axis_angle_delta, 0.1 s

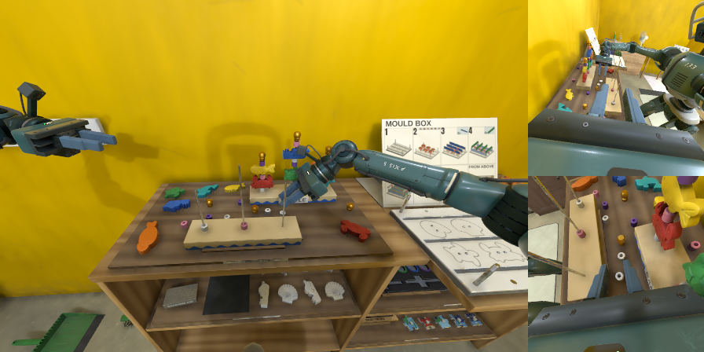R 530 -86 78, 0 73 -68, 100 -1 0, 27. L 509 332 272, -10 -98 -15, -99 11 0, 27. Base. Camera 119 -5 410, 86 -4 -52, -5 -100 0

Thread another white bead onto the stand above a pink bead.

right position: 0.0 0.0 -0.5; rotation: -0.20 -0.47 0.86 0.6
left position: 0.0 0.0 0.0
base: 0.0 0.0 0.0
